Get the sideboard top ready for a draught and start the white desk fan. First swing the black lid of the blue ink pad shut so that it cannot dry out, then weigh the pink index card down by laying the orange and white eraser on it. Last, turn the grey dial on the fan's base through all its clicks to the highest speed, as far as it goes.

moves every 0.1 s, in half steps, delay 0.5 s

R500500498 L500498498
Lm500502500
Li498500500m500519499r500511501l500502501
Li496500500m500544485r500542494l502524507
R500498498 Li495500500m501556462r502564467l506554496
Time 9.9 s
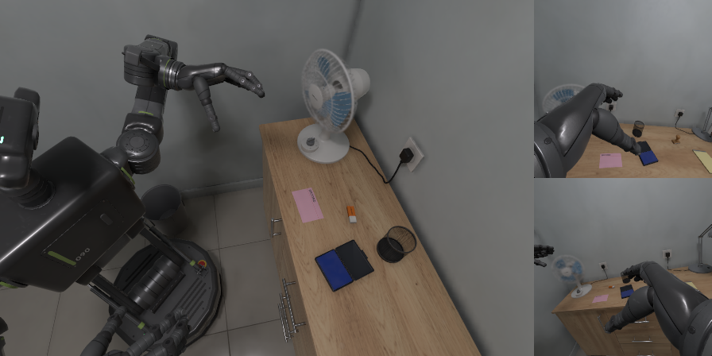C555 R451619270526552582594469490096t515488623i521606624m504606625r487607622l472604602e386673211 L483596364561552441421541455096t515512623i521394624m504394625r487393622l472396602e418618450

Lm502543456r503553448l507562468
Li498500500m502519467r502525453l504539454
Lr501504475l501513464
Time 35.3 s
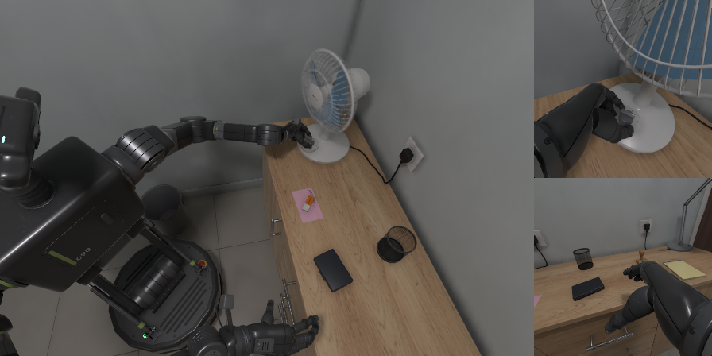C555 R514685280545568557589474461096t515488623i521606624m504606625r487607622l472604602e405656218 L540697433572569492488500401020t515478625i515429625m506456574r490460566l479461559e431684436

L499498504500536500500m500500497r500500497l501499498
L499498506500540500500m500500497r500500497l500499498e464478520
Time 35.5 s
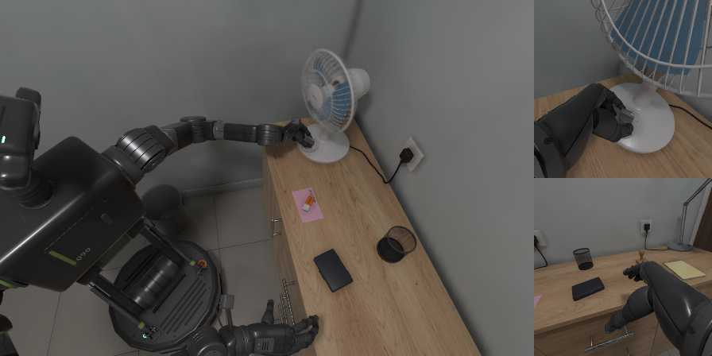C555 R514685280545568557589474461096t515488623i521606624m504606625r487607622l472604602e405656218 L540697433572569491488500401016t515475624i515432625m506456573r490460565l479461559e431684436

L501498504500540500500t500493499i501507499m500500497l500500498
L501498504500542500500t500494499i501506499m500500497r500499498l500499498
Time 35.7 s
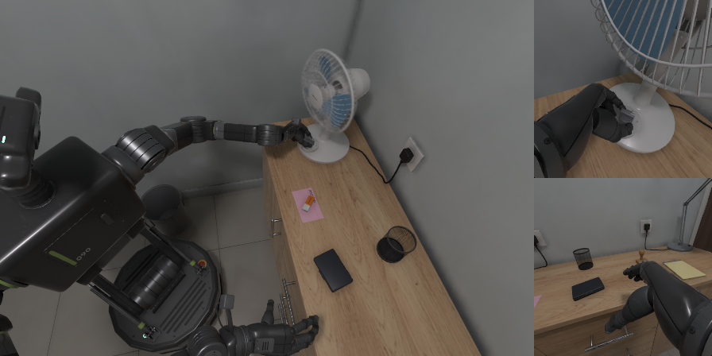C555 R514685280545568557589474461096t515488623i521606624m504606625r487607622l472604602e405656218 L541697433571569491488500401014t515474624i516432625m507456571r490460563l479461557e431684436

L501498504500542500500t500492498i501508498m500500497
L501498504500540500500t500491498i501509498m500499498r500499498l500499498
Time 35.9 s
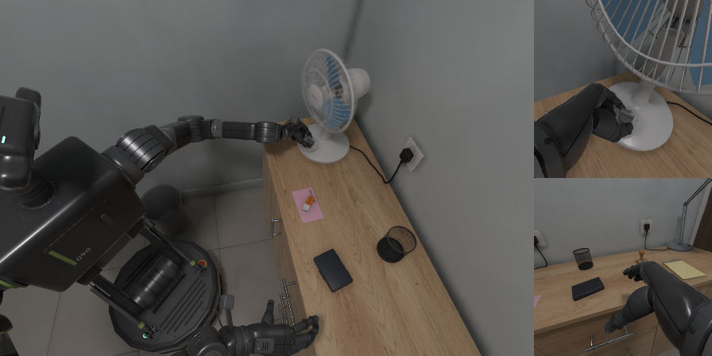C555 R514685280545568557589474461096t515488623i521606624m504606625r487607622l472604602e405656218 L540697433570570484478500403015t515474624i515432625m507456569r490460562l479460556e428684437

L501498504500540500500t500490497i501511497m500499498
L501498504500542500500t500488497i502512497r499499498
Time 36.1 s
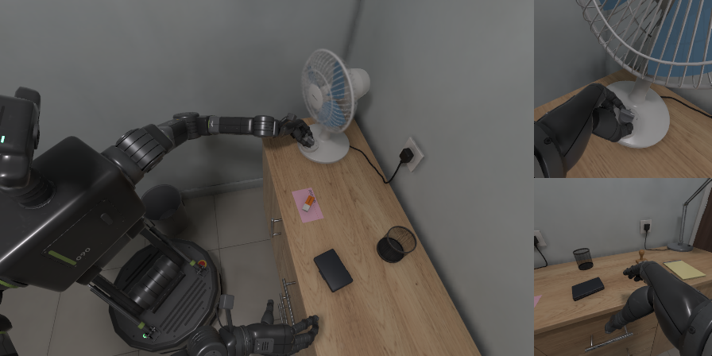C555 R514684280545568557588474461096t515488623i521606624m504606625r487607622l472604602e405656218 L541697433567570474464500407015t516474624i515432625m507456568r490460560l479460554e425682439

L502498502500536498500t500487497i502513497l500499499
L500498502500526498500m500500499r499499499e507488505
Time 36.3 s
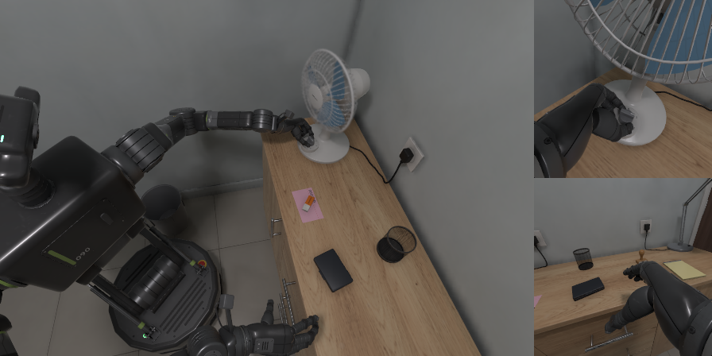C555 R514684280545568557588474461096t515488623i521606624m504606625r487607622l472604602e405656218 L541697433562570464450500413014t516473624i515432625m507456566r490460559l479460553e422679441

L500498500500516500500r500498499
Lt500492498i501509498
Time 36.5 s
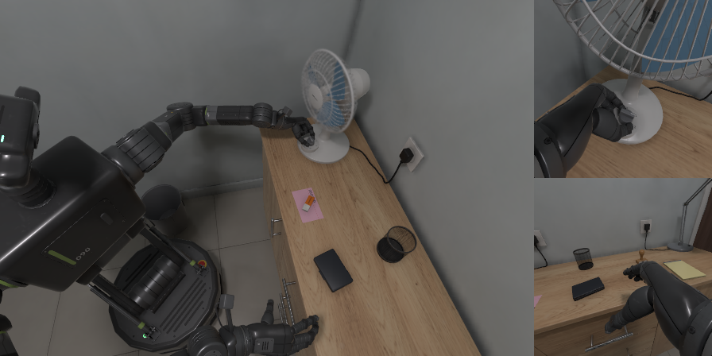C555 R514685280545568557589474461096t515488623i521606624m504606625r487607622l472604602e405656218 L541697433556570456439500421014t516473624i515432625m507456564r491459558l479459552e420675443

Lt499495499i500505499
Lm500500501r500500501l500501501
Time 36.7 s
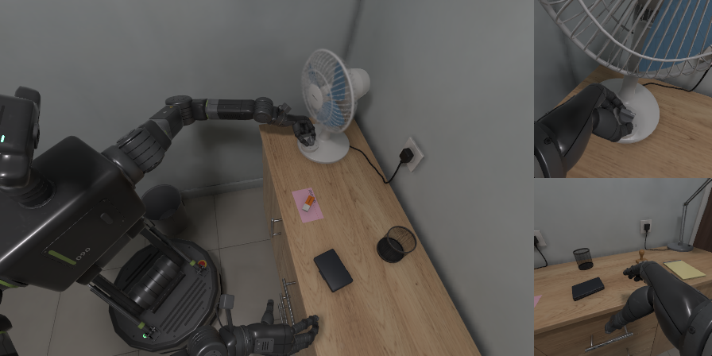C555 R514684280545568557588474461096t515488623i521606624m504606625r487607622l472604602e405656218 L541697434549570448428500431014t516473624i515433625m507455563r490459557l479459552e420670446

Lm500500502
L498498498
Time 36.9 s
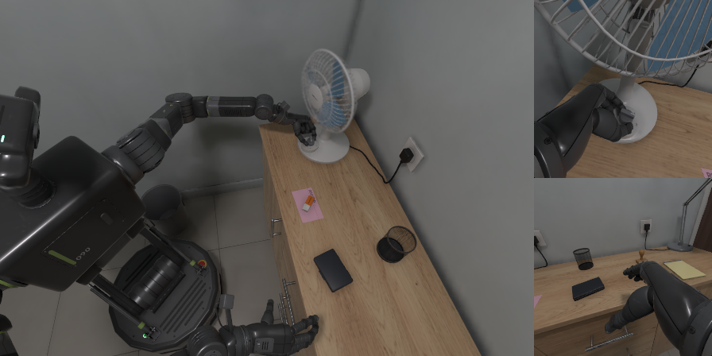C555 R514685280545568557589474461096t515488623i521606624m504606625r487607622l472604602e405656218 L541697434546569444422500437014t516473624i516433625m507455563r490458556l478458551e421668446

Lt500493498i501507498
Lt500492498i501509498m500500499
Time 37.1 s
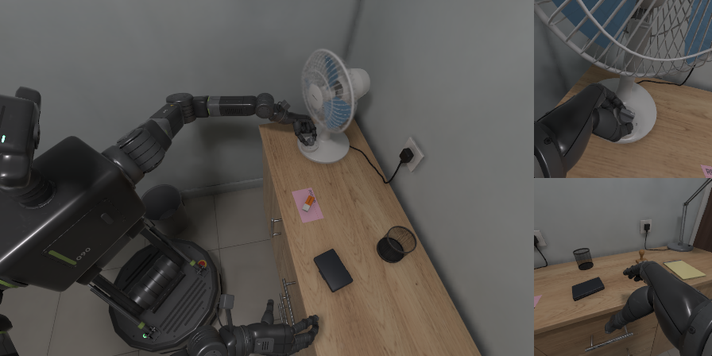C555 R514684280545568557589474461096t515488623i521606624m504606625r487607622l472604602e405656218 L541697434544569443421500438014t516473624i516433625m507455563r490457556l478458551e421668446

Lt500495499i501506499m500500499
Lm500501500l501500500
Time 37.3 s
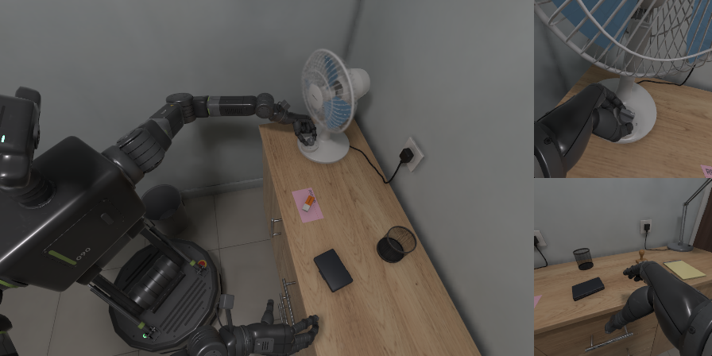C555 R514684280545568557589474461096t515488623i521606624m504606625r487607622l472604602e405656218 L541697434544569443421500438015t515473624i515432625m507455563r490457556l478458551e421668446

Lm500500501r500501501
hold
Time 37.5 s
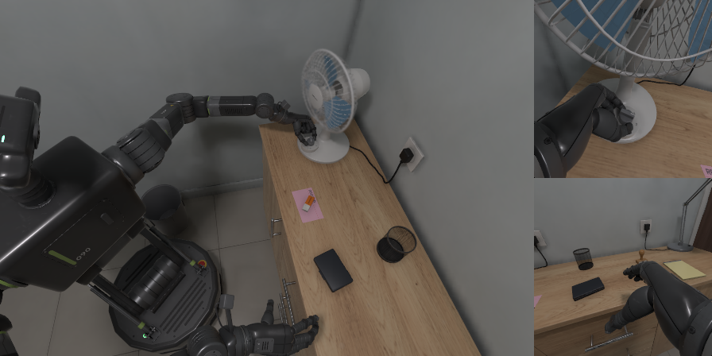C555 R514684280545568557588474461096t515488623i521606624m504606625r487607622l472604602e405656218 L541697434544569443421500438015t515473624i515432625m507455564r490457557l478459552e421668446

hold
hold
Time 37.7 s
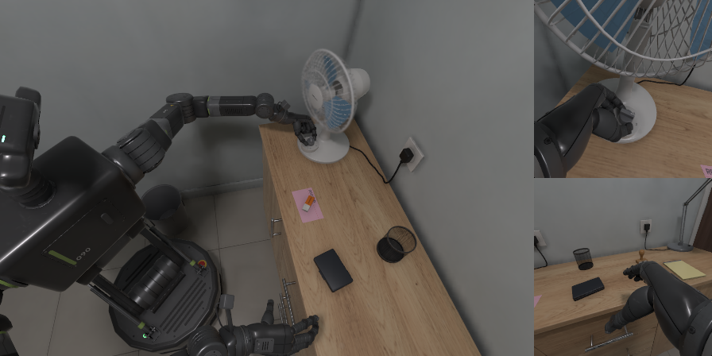C555 R514684280545568557588474461096t515488623i521606624m504606625r487607622l472604602e405656218 L541697434544570443421500438015t515473624i515432625m507455564r490457557l478459552e421668446

hold
hold
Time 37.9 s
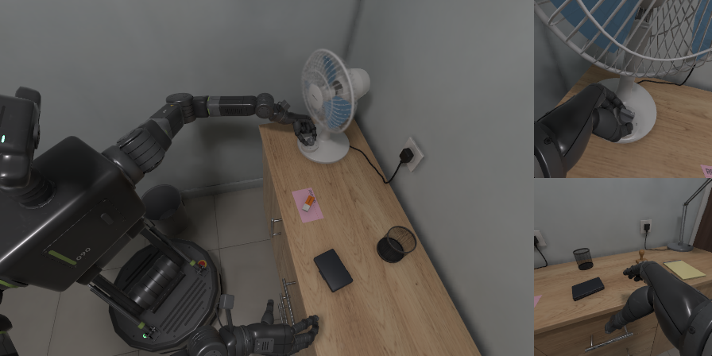C555 R514684280545568557588474461096t515488623i521606624m504606625r487607622l472604602e405656218 L541697434544570443421500438015t515473624i515432625m507456564r490457557l478459552e421668446

hold
hold
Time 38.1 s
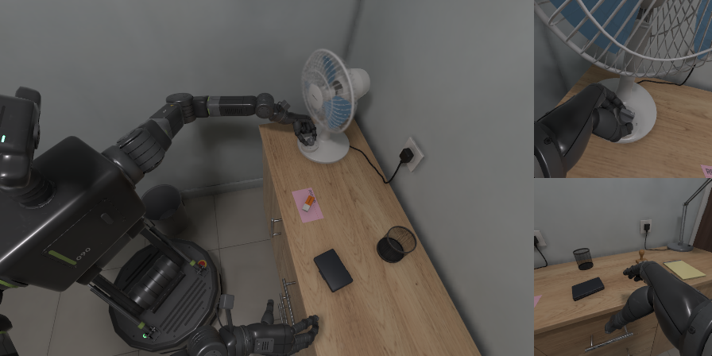C555 R514684280545568557588474461096t515488623i521606624m504606625r487607622l472604602e405656218 L541697434544570443421500438015t515473624i515432625m507455565r490458558l478459552e421668446

hold
hold
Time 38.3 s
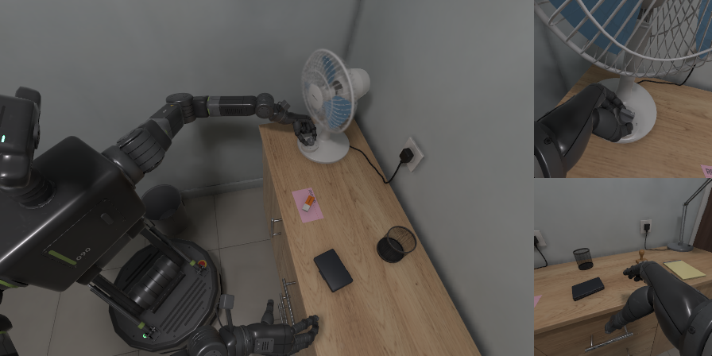C555 R514684280545568557588474461096t515488623i521606624m504606625r487607622l472604602e405656218 L541697434544570443421500438015t515473624i515432625m507455565r490458558l479459552e421668446

hold
hold
